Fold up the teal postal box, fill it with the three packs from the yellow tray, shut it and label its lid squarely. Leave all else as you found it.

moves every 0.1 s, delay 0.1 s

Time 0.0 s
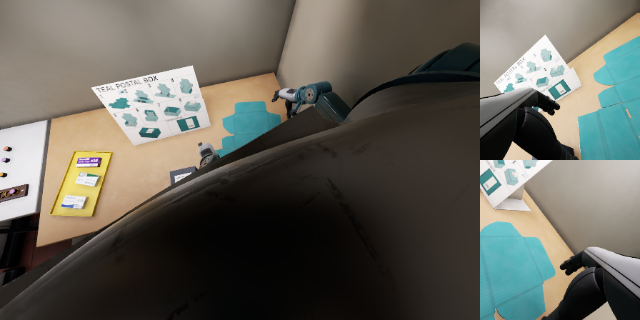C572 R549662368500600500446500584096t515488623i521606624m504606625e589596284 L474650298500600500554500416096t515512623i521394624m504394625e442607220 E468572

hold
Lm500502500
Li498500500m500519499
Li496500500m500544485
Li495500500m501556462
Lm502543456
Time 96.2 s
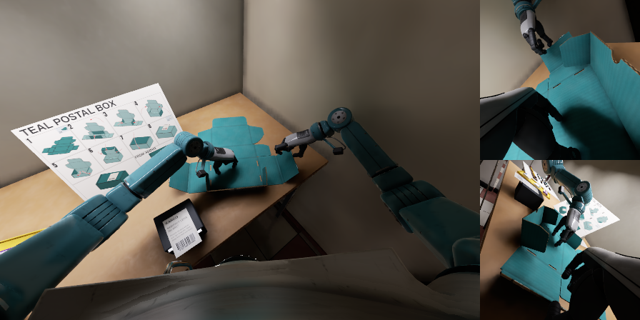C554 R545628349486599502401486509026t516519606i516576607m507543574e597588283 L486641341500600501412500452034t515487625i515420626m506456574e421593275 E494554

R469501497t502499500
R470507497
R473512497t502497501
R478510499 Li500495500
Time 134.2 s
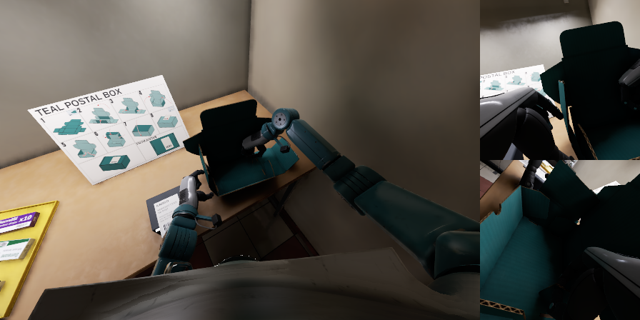C554 R513634351505600504400505507000t518536606i520549607m507545563e574589292 L471624316530572562548545425048t513499624i518417628m506456574e449608197 E494554

hold
hold
R500502500
R500504500
R501507500
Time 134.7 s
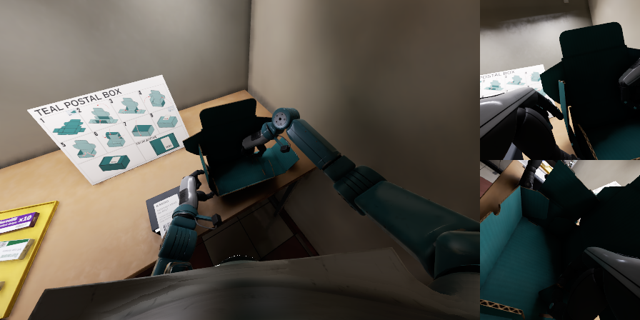C554 R513635351505600504400505507000t518536606i520549607m507545563e574589293 L471624316530572562548545425047t514499624i518417628m506456574e449608197 E494554

R501507500499499499500
hold
hold
hold
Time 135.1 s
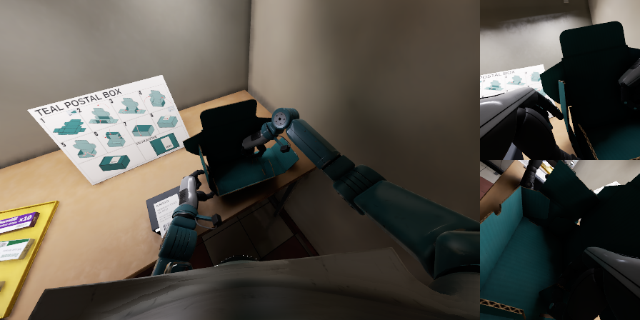C554 R513635352505600504400505507000t518536606i520549607m507545563e573589293 L471624316530572562548545425047t514499624i518417628m506456574e449608198 E494554

hold
L499500501 B500499501
R500506499500501499500 L498500501 B500497502
R499506499 L497500501 B500495503
R498506499 L497500501500501500500 B500494504
R497506498499501500500 L495501501500502500500 B501492505
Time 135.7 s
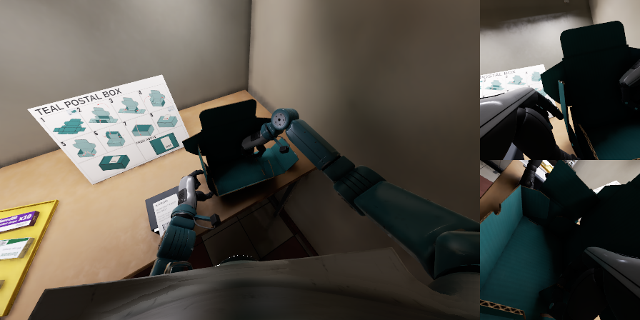C554 R512635351506600504400505508000t518536606i520549607m507545563e573589292 L469624316530572562548545424047t514499624i518417628m506456574e447608198 E494554

R496506498 L494501501 B501490506
R495506498499501500500 L494500501500501500500 B500488507
R495506498500501499500 L493500501500502500500 B500487508
R495506497500502499500 L492500501 B501486508
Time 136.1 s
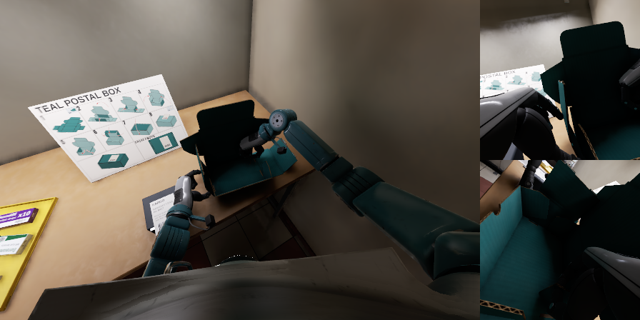C554 R510635350506600504401505510000t518536606i520549607m507545563e572590292 L466624316532572561546545423047t514499624i518417628m506456574e441609198 E494554

R494506496 L491501501500502500500 B501485509
R494506497499502500500 L491501501500502500500 B501485509
R494506497 L491500501500502500500 B501485510
R494506497500502499500 L490500502500502500500 B501485510
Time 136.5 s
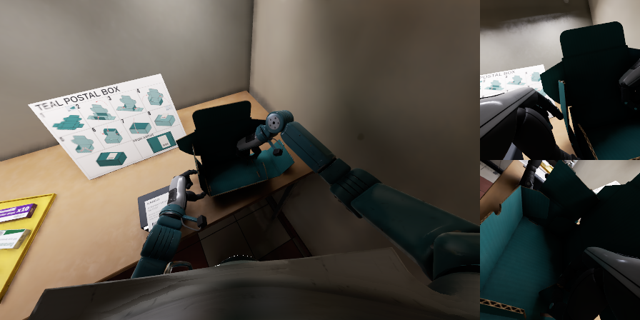C554 R507635349506600503401505513000t518536606i520549607m507545563e571591291 L462624316534572561544545422047t514499624i518417628m506456574e435609199 E494554

R494506497500502499500 L490501502500502500500 B501485509
R494506497499502500500 L491500502500502500500 B501485509
R494506497499502500500 L492500502499502500500t500499500 B500486509
R495506498 L493501502499502501500t499499500 B500487508
